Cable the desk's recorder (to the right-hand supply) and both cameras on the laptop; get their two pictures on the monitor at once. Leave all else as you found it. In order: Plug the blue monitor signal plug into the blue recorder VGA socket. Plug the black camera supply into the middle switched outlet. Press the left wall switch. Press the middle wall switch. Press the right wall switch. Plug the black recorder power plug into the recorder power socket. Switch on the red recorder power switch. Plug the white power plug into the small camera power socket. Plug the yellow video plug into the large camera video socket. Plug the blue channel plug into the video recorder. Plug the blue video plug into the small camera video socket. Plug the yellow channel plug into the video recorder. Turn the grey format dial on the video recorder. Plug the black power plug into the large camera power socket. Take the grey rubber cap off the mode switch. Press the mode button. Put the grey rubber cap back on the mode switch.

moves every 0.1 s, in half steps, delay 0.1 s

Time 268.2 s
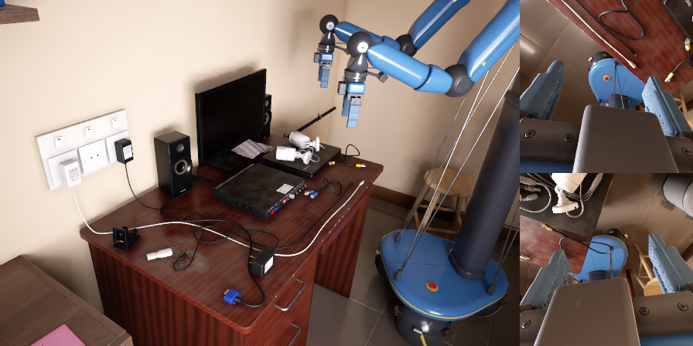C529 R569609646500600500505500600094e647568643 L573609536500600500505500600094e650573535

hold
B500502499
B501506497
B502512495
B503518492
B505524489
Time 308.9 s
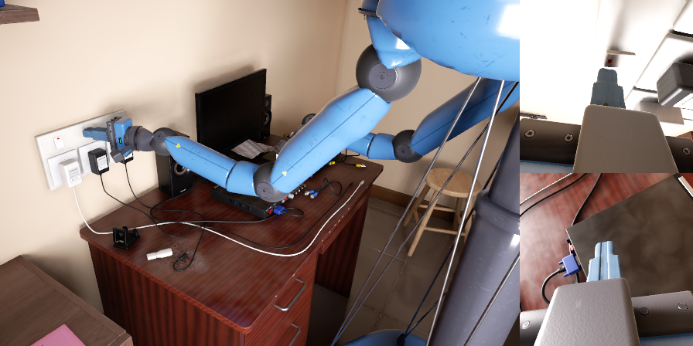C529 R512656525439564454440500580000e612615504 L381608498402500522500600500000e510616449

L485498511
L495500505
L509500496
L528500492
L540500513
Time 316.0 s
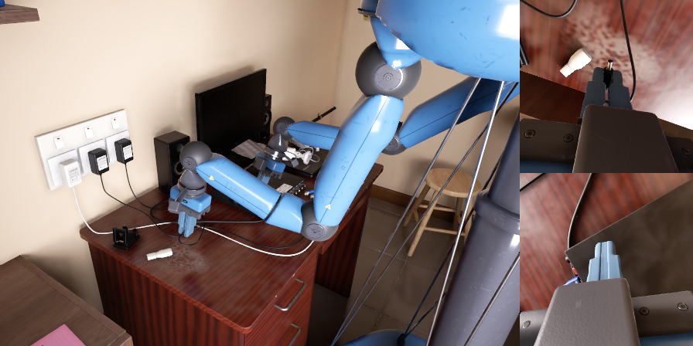C529 R501666512464589473441500581000e596605497 L457660456483598505588518457008e538631432

R500512500 L579494548518454492500
R498508500 L581496549521454488500
R500508500 L583498549522454484500
R500510500 L586502548523452480500
R502514500 L586506548524452475500
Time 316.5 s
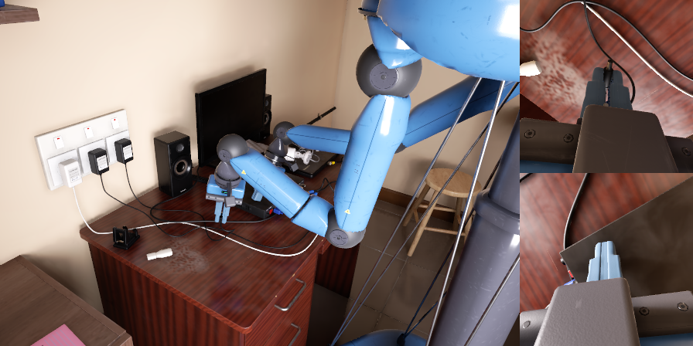C529 R501669513463589473441500581000e595604497 L479658469486598515599514502008e553633428

L586510546521454468500
L587512544518456463500
L586514546513458460500
L584516545510458457500
L576520546505460458500
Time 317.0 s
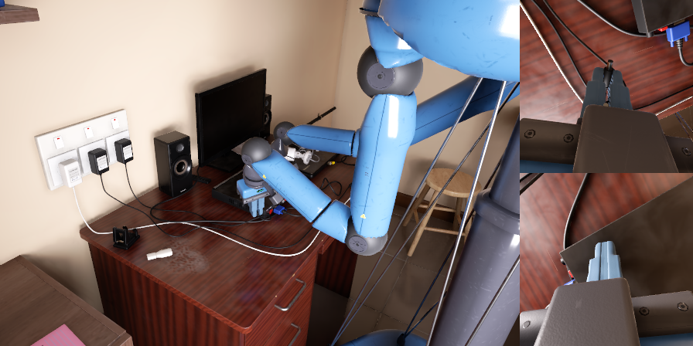C529 R501669513463589473441500581000e595604497 L504660481505595529588482545008e562633423

L559524540500462463500
L518534512497464467500
L484542482496466470500
L480528481496478481500
hold
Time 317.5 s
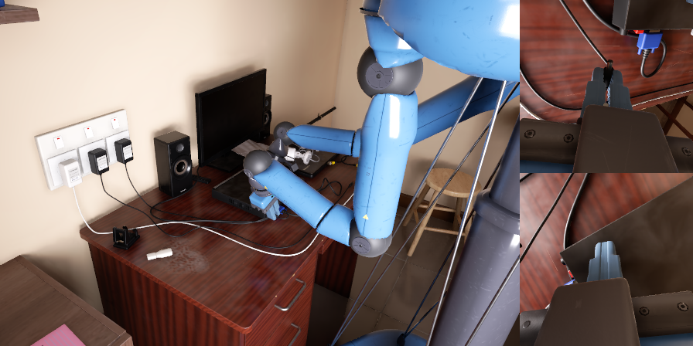C529 R501669513463589473441500581000e595604497 L514668486524590535556457571008e564633422

hold
hold
hold
L498502502
L496504501
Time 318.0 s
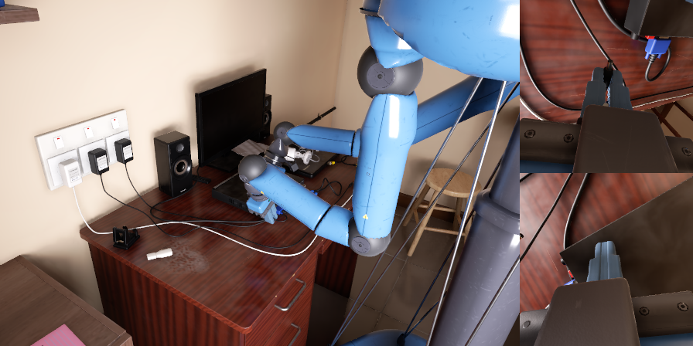C529 R501669513463589473441500581000e595604497 L513669485526590535552457573008e563633423

hold
hold
hold
L510500519
L523502534
L526502539
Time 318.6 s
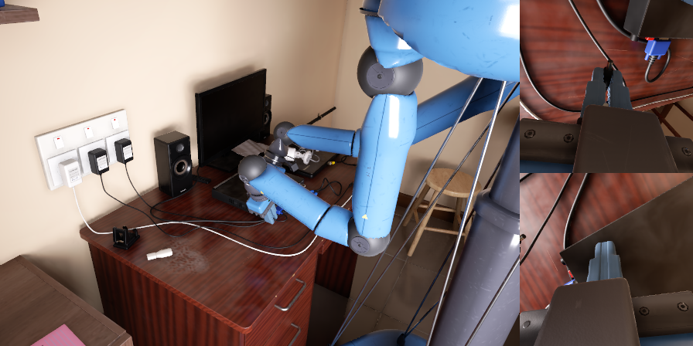C529 R501669513463589473441500581000e595604497 L514669487526590535552457573008e563633423

L525506536
L517514526
L509524516
L506532510
L503532507
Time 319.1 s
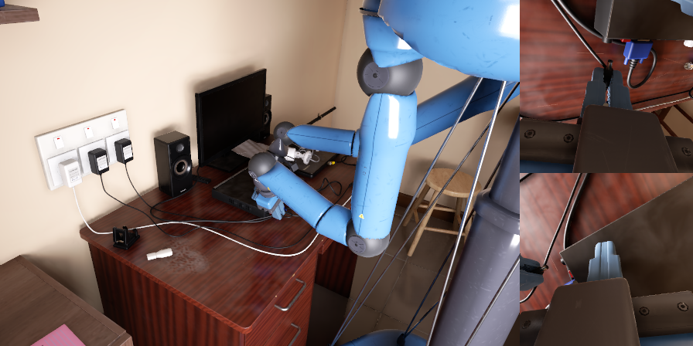C529 R501669513463589473441500581000e595604497 L520673495526590535552457573008e563633422

L496520507
L492506507
L493500505
hold
L498502502
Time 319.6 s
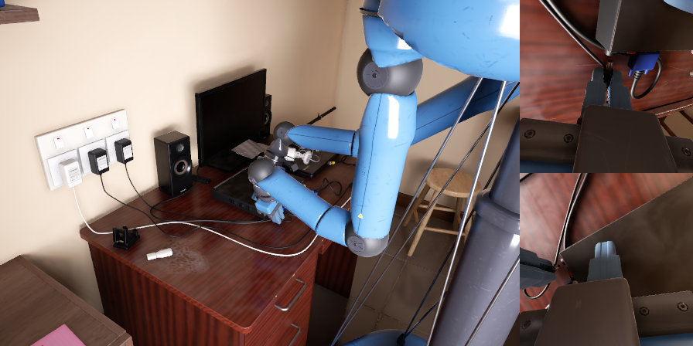C529 R501669513463589473441500581000e595604497 L519677496526590535552456573008e562633422

hold
hold
L496500499
L494500501
L493500503
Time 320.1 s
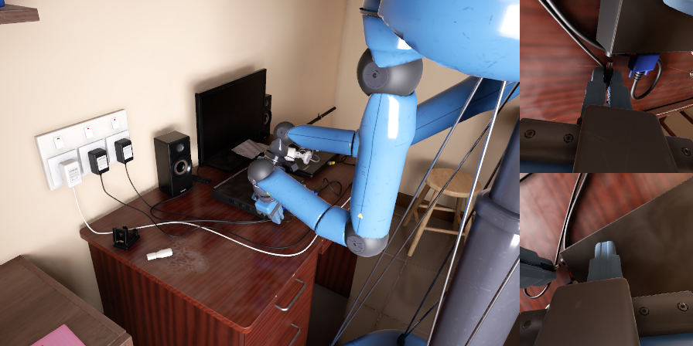C529 R501669513463589473441500581000e595604497 L519677496526590535552457573008e562634422

L493502503
L495502503
hold
hold
hold
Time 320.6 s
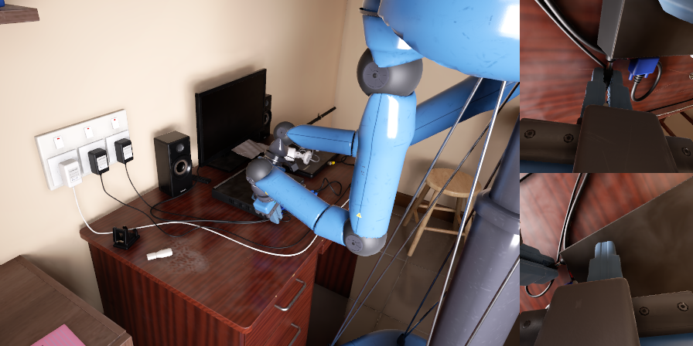C529 R501669513463589473441500581000e595604497 L518677497526590535552457573008e562634423

L498500502
L497500503
L497500503
L495500503
hold
L495502503
L492502507
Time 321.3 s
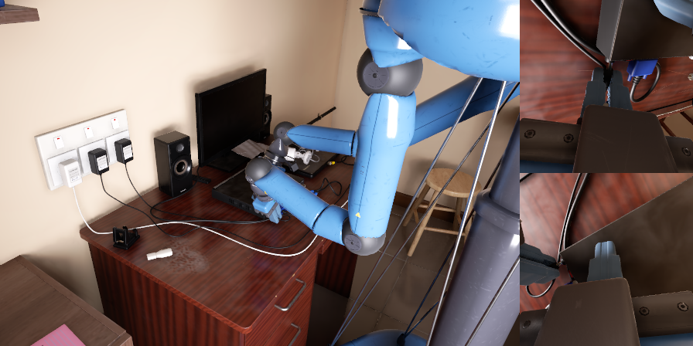C529 R501669513463589473441500581000e595604497 L518677497526590535552456573008e561634423

L488500508
L488502510
hold
hold
L495502505
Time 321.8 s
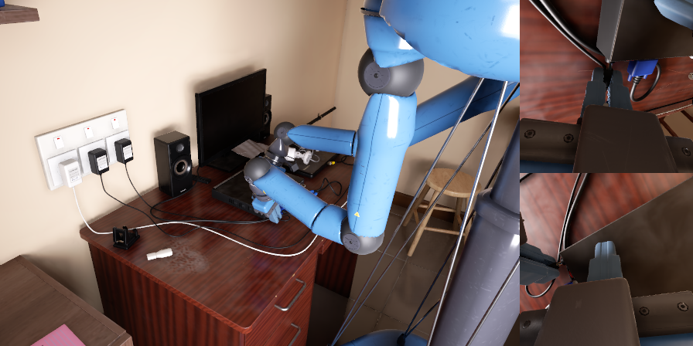C529 R501669513463589474441499581000e595604497 L518677497527590534552456573008e560634424

L498500502
hold
L496498501502500500500
hold
L497496503
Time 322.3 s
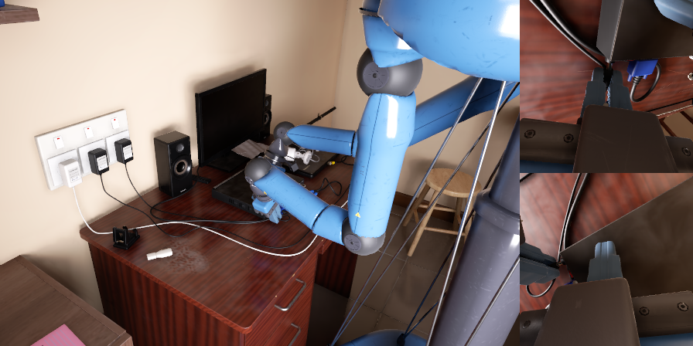C529 R501669513463589473441500581000e595604497 L518677497526590535552456573008e561634424

L497498505
L499500506
hold
L497502505
L497504503
L496504501
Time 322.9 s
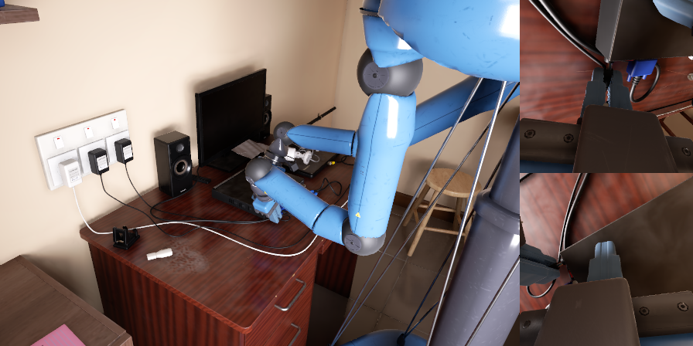C529 R501669513463589473441500581000e595604497 L518677497526590535552456573008e561634424

hold
L494502499
L494500499
L496498501
L495496503
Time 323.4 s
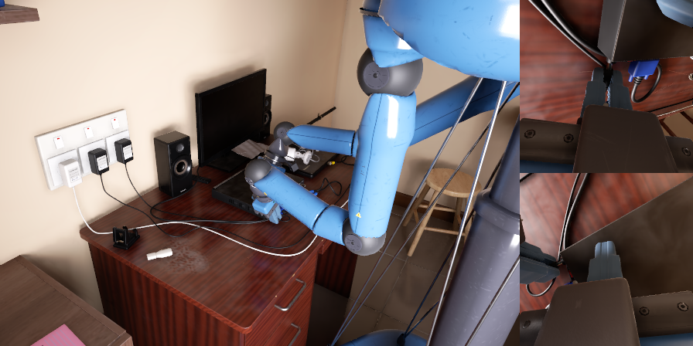C529 R501669513463589473441500581000e595604497 L517677497526590535552456573008e561634423

L497496503
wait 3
L496496501
hold
L496494501
L497494503
L499494506
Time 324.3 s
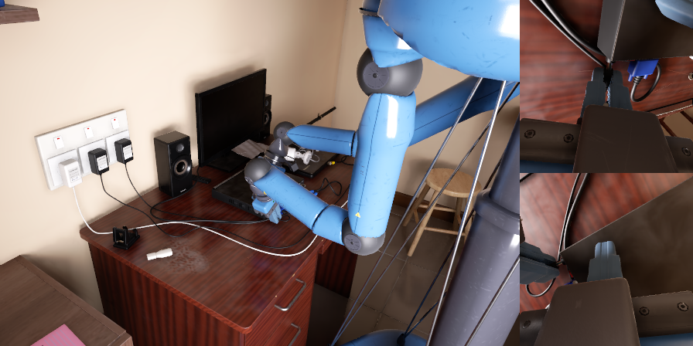C529 R501669513463589473441500581000e595604497 L517677497527590535552456573008e561634424

L499496506
L501498506
L500500508
L501502506
L501504506
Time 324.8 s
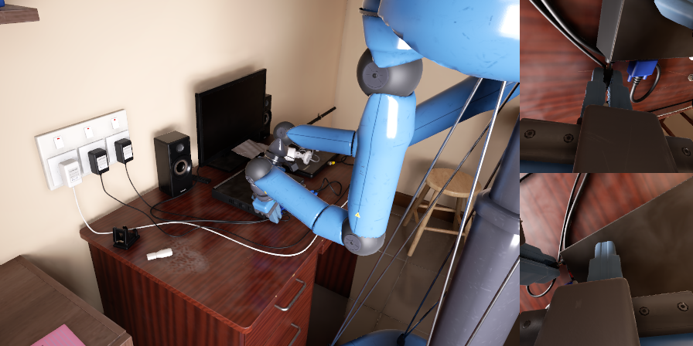C529 R501669513463589473441500581000e595604497 L518677497526590535552457574008e561634424

L499506504
hold
L498506502
L496506501
L496504499
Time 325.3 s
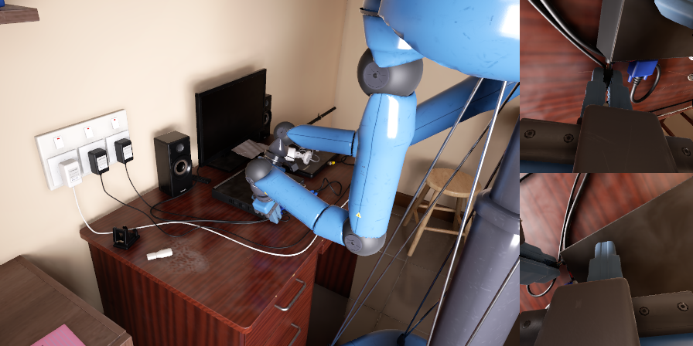C529 R501669513463589473441500581000e595604497 L517677497526590536552456573008e561634423

L496502499
R502514500 L496498499
L496496499
L498496500
L498494500
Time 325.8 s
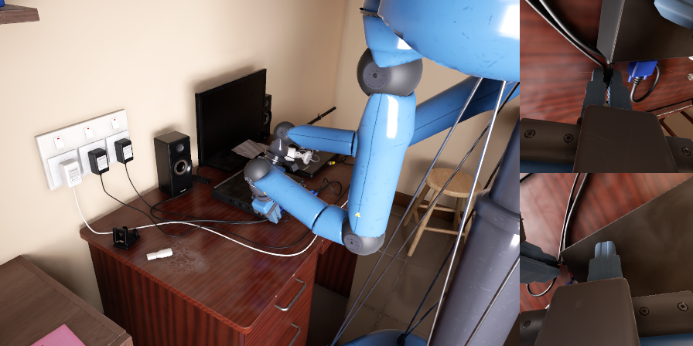C529 R501669513463589473441500581000e595604497 L517677497526590535553456573008e561634424

hold
hold
L493498505
L490500506
hold
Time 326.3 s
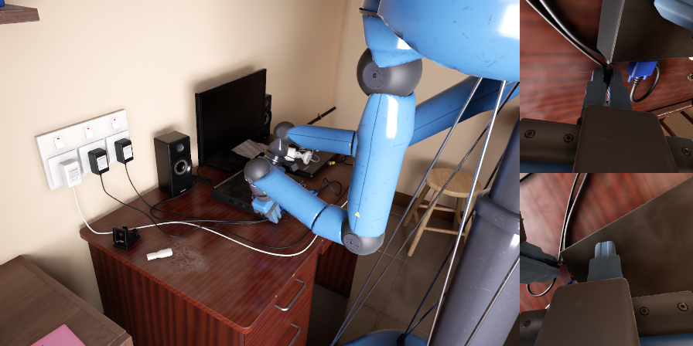C529 R501669513463589473441500581000e595604497 L517677497526590535552456573008e560634424

L493500505
hold
hold
L490500506
L488500508
L485500511
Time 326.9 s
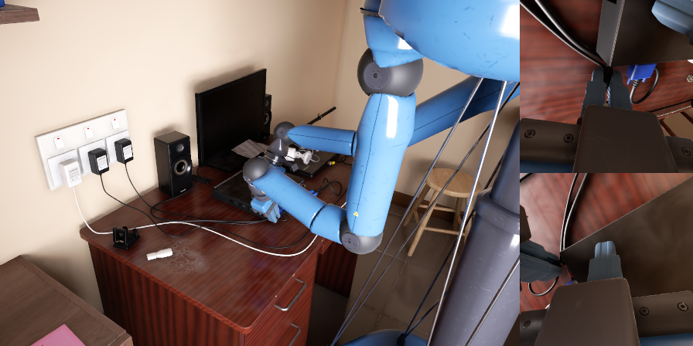C529 R501669513463589473441499581000e595604497 L516677498527590535552456573008e560634425

L485500511
L488500508
hold
hold
L495500503
L500500500
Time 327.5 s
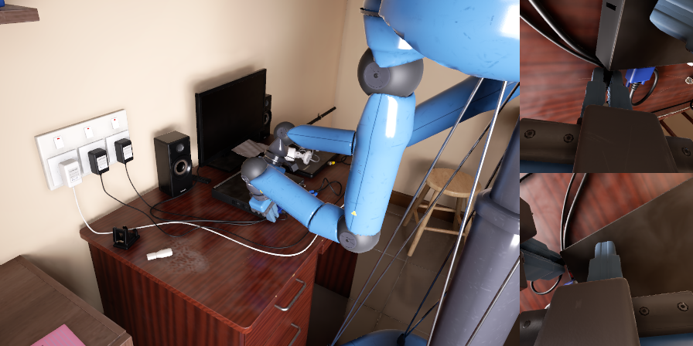C529 R501669513463589474441499581000e595604497 L515677498527590535552456573008e558634426

L502500498
hold
hold
L500500500500500500522
L498500502
hold
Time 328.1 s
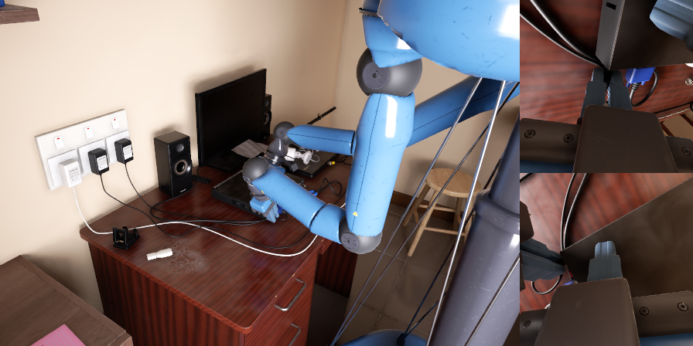C529 R501669513463589473441500581000e595604497 L515677498525590536552456573008e560634425

L498500502500500502500
L498502502497498514500
L498502502494494527500
L498500502493492529500
L495500505496492526500
